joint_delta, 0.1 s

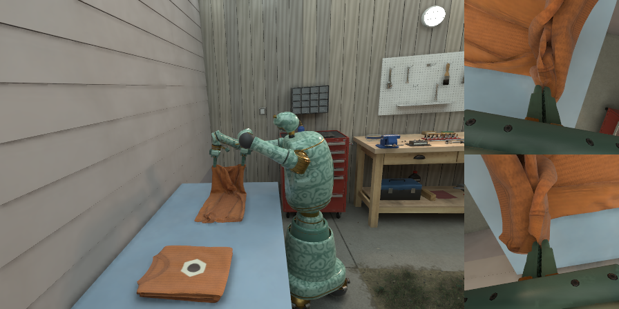R joints 99 1 -54 57 112 -142 -80, 646 -49 216, 18 -1 -98, -1 100 -1, 3. L joints 130 4 -96 97 137 -101 122, 445 -50 219, 18 1 -98, 0 -100 -1, 2. Torso joints 228. Base. Camera 265 1569 723, 15 -96 -25, -99 -13 -7

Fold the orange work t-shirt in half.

R500499500498498501498497 L499501501500500501499498 B501553499
